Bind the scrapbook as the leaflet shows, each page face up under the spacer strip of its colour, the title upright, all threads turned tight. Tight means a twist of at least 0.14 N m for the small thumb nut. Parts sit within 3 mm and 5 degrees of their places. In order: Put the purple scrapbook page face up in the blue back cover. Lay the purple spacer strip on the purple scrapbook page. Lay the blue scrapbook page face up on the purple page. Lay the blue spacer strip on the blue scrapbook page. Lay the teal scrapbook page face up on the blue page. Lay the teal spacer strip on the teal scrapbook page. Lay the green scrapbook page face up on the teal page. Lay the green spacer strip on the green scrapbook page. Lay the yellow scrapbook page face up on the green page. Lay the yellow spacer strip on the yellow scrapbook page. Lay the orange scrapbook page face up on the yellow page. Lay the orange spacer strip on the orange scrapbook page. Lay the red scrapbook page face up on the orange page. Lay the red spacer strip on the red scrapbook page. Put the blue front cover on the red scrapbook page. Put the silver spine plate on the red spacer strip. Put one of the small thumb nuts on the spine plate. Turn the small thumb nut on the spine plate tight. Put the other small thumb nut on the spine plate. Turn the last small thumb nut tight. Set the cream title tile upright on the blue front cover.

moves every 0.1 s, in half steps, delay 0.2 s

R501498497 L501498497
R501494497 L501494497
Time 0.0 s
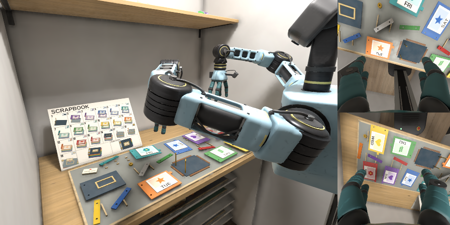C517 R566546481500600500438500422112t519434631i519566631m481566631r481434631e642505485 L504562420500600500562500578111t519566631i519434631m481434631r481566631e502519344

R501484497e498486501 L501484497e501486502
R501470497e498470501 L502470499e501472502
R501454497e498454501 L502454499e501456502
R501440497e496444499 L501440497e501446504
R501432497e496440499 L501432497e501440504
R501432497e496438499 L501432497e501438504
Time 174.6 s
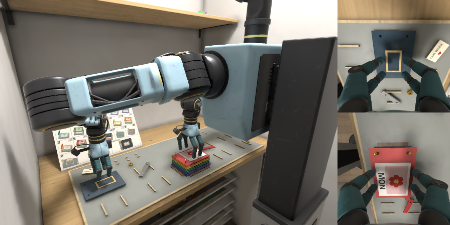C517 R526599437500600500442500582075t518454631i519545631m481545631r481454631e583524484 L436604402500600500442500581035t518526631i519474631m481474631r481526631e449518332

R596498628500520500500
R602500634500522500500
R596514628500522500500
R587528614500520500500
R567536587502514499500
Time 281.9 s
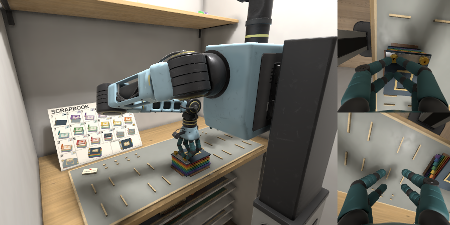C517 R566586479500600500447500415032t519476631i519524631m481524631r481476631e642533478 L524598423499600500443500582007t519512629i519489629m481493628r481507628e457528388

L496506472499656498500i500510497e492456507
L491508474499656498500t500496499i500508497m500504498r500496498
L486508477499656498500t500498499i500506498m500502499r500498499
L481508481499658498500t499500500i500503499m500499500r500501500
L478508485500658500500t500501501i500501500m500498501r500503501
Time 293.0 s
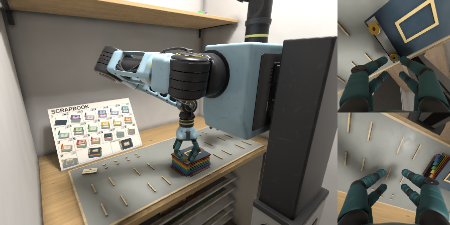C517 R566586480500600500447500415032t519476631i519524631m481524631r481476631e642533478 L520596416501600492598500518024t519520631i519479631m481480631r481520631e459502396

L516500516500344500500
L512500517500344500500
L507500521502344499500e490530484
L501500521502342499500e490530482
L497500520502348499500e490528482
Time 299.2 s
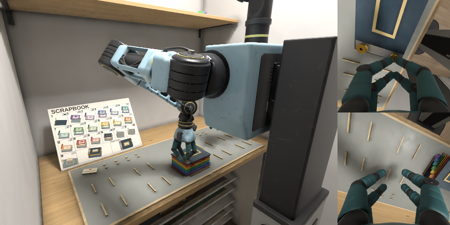C517 R566586479500600500447500415032t519476631i519524631m481524631r481476631e642533478 L517598417494600494579501438002t519510628i519491629m481495630r481505630e462498399

L497504503498546501500
L499504503498538501500
L499504503498530501500
L501500497500490500500
hold
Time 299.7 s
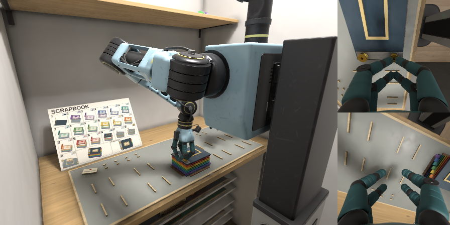C517 R566586480500600500447500415032t519476631i519524631m481524631r481476631e642533478 L516598418493600495557500418002t519510628i519491629m481495630r481505630e463496399

hold
hold
hold
hold
L499500498500512500500
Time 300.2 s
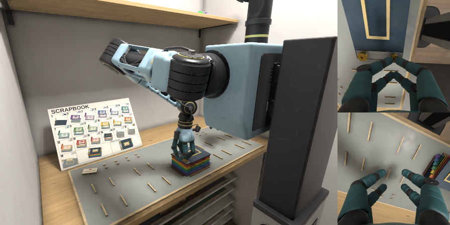C517 R566586480500600500447500415032t519476631i519524631m481524631r481476631e642533478 L516598418493600495562500421003t518510628i519491629m481495630r481505630e463497399

L498500501500524500500
L496500501502532499500
L499500503502534499500
L498500501500526500500
L500500500
hold
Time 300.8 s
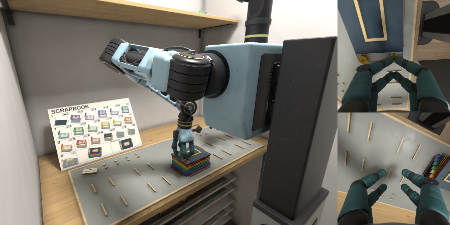C517 R566586480500600500447500415032t519476631i519524631m481524631r481476631e642533478 L515598418493600496550501414002t519510628i519491629m481495630r481505630e463496399

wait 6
Lt499483491m500529479r500471479
Lt499491496i500518490m500518488r500482488
Lt499505501i500499499m500496498r500504498
Lt499513502i500486502m500482501r500518501
Lt500515503i500483503m500482502r500518502
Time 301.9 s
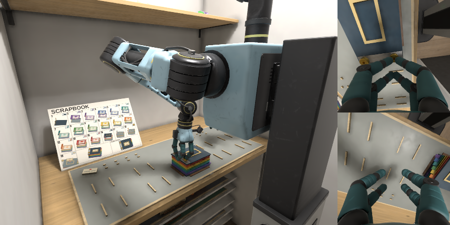C517 R566586480500600500447500415032t519476631i519524631m481524631r481476631e642533478 L515598418492600497545500411003t519510628i519491629m481495630r481505630e463496399

Lt500514503i500484503
Lt500505501i500493501
Lt500500499i500498500
Lt500498500i500501500
Lt500499500
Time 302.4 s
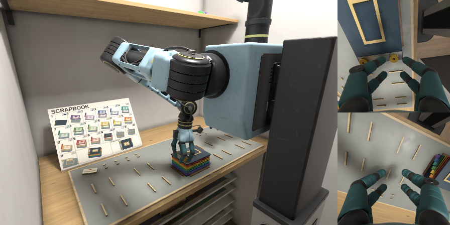C517 R566586480500600500447500415032t519476631i519524631m481524631r481476631e642533478 L515598418492600496544500410034t519526632i519475631m481477631r481523631e463496400

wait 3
L499498498
L499496498
L499488498
L501480497
L499472496
L495472498502496499500
L477478500502482499500
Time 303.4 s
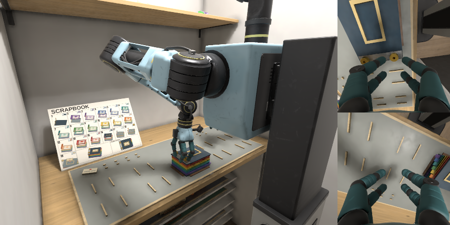C517 R566586480500600500447500415032t519476631i519524631m481524631r481476631e642533478 L515596418492600496544500410032t519524631i519476631m481477631r481523631e463495399

L453488499500462500500
L415496504501432497500e442516419
L381502506501404497500e418550376
L353504505503382497500e417566347
L333506501502368499500e436560347
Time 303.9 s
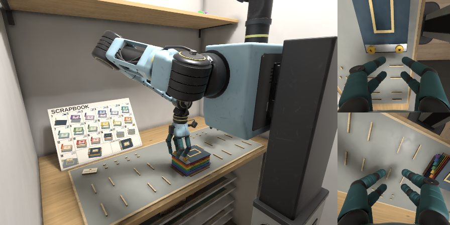C517 R566586480500600500447500415032t519476631i519524631m481524631r481476631e642533478 L509592419493600496559501419032t519524631i519476631m481476631r481524631e458493392

L325508502503362501500e457552358
L322508501503358501500e477538385
L323506503503358503500e488528411
L324506505503356503500
L324506505504356505500
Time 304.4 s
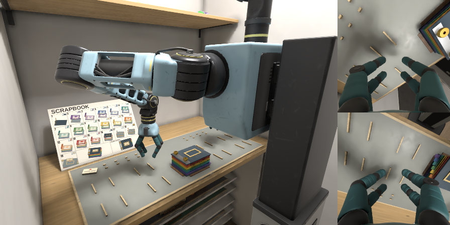C517 R565586479500600500447500415032t519476631i519524631m481524631r481476631e642533478 L478593421500600495600499495032t519524631i519476631m481476631r481524631e446504363

L322506505504356505500
L324508505502356506500
L326514506502360506500
L339530508503368508500e501516540
L358546507501384508500
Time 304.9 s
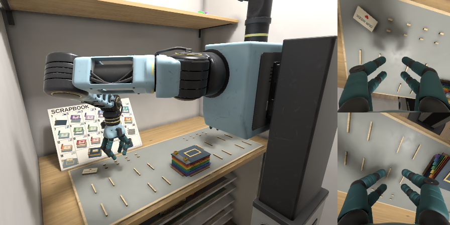C517 R565586479500600500447500415032t519476631i519524631m481524631r481476631e642533478 L442595422503600498559500581032t519524631i519476631m481476631r481524631e445507354

L392548506501410508500
L425542505500438506500
L459526504502466506500
L482514502501484504500
hold
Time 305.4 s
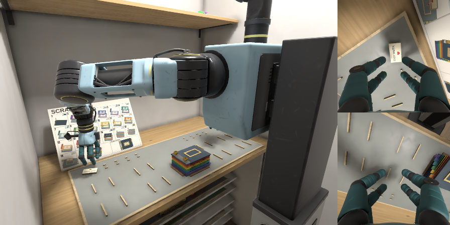C517 R565586480500600500447500415032t519476631i519524631m481524631r481476631e642533478 L416603423501600499488501599032t519524631i519476631m481476631r481524631e445512363

hold
hold
hold
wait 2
L504498501
hold
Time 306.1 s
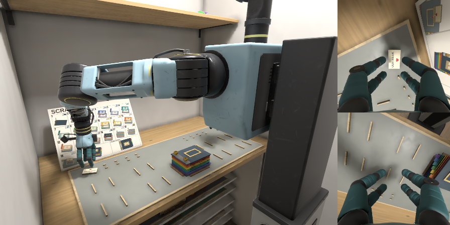C517 R565586479500600500447500415032t519476631i519524631m481524631r481476631e642533478 L413605424500600499481501598032t519524631i519476631m481476631r481524631e446514364

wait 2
Lt500498500i500502500m500501500r500498500
L502506499t500497499i500505499m500504499r500495499
L502516499t500493498i500510497m500510497r500490497
L502524499t500499500i500501500m500501500r500501500
L502530499i500497501m500498501r500503501
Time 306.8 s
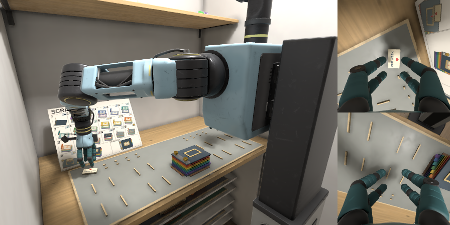C517 R565586479500600500447500415032t519476631i519524631m481524631r481476631e642533478 L414605424500600499481501598028t519523631i519478631m481477631r481522631e446514365

L503532501502502499500
L504532499
L504530499
L504524499
L502518499
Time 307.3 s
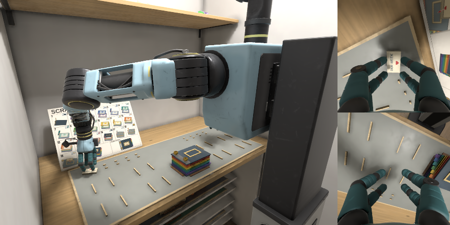C517 R565586479500600500447500415032t519476631i519524631m481524631r481476631e642533478 L414611424500600500481500598027t519521631i519478631m481479631r481522631e447517367

L502510499
hold
hold
hold
hold
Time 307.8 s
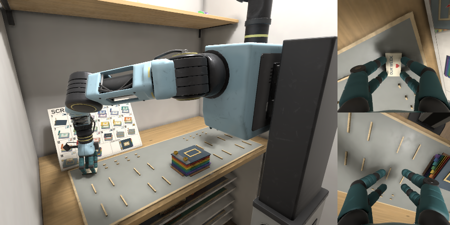C517 R566586479500600500447500415032t519476631i519524631m481524631r481476631e642533478 L414615424500600500482500598027t519522631i519478631m481478631r481522631e447519368

Lt500501500
hold
Li500501500m500499500
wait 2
Lt500495500
hold
Lt500499500i500502500m500501500r500498500
Lt500496498i500511497m500510497r500490497
hold
Lt500495499i500511497m500510498
Lt500496499m500506499r500494499
Lt500496499i500507498m500506498r500493498
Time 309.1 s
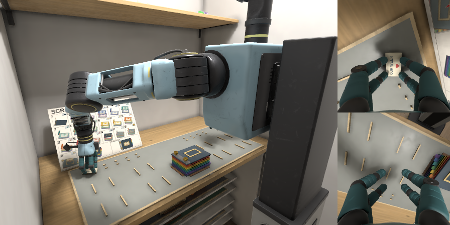C517 R566586479500600500447500415032t519476631i519524631m481524631r481476631e642533478 L414615424500600500482500598020t519518630i519482630m481482630r481517630e447519368

Lt500496499i500508498m500508498r500492498
Lt500496499i500510497m500509497r500490497
Lt500495498i500511496m500510496r500489496
Lt500494498i500512496m500512496r500488496
L501496497t500493498i500514495r500487495
L502484499t500492497i500515494m500514495r500485494
L511456500501506502500t500491497i500516494m500515494r500484494
L528422501501518502500t500490496i500517493m500516493r500483493
L559396505498538501500i500519492m500518492r500481492
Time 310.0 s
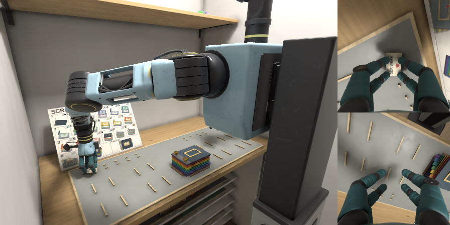C517 R565586479500600500447500415032t519476631i519524631m481524631r481476631e642533478 L414614424500600500482500598016t519516630i519484630m481484630r481516630e447519368

L596386509498562501500t500489495i500520491m500519491r500480491
L630398514496584501500
L654424516496602501500t500487494i500522489m500521490r500478489e499456479
L670454519496614501500i500523489m500522490r500477489e501470502
L678476518496620501500t500486494i500524488m500524489r500476488e503478527
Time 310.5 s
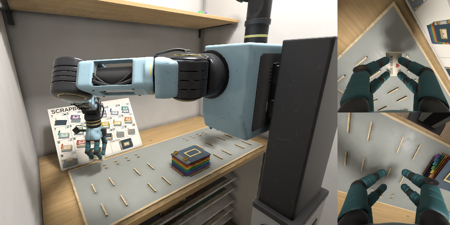C517 R566586479500600500447500415032t519476631i519524631m481524631r481476631e642533478 L427596426499600500510500599016t519516630i519484630m481484630r481516630e445509359

L682490517496622501500t500485494i500525487m500525488r500475487e504486543
L682496517497622503500t500484493i500527486m500526487r500474486e509486561
L682498517499622503500t500483492i500528485m500527485r500472485
L682498517501622502500
L682500517501622502500t500482492i500530484m500529484r500470484
